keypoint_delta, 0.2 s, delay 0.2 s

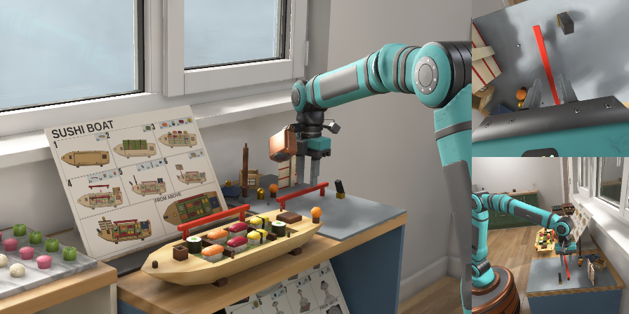R 197 530 1791, 0 100 -1, 72 0 -69, 34. Camera 596, 1 25 97, 100 -2 0

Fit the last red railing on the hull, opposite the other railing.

R501507501499499500499500501
